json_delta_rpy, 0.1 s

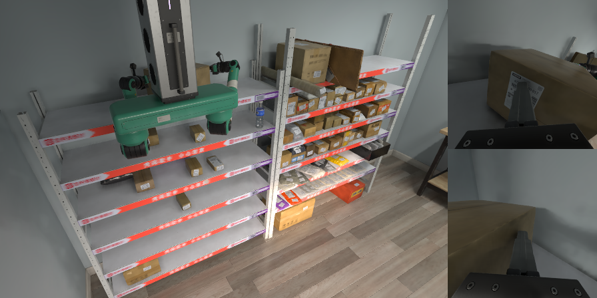R 559 -342 1769, 71 70 -10, 70 -71 -5, 0. L 476 -25 1769, 71 -67 -19, -60 -73 34, 0. Base. Camera -976 284 2165, 76 -39 -52, -47 -88 -3

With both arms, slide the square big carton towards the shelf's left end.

{"right": {"position": {"x": 0.0, "y": -0.1, "z": 1.0}}, "left": {"position": {"x": -0.4, "y": 0.1, "z": 1.5}}}
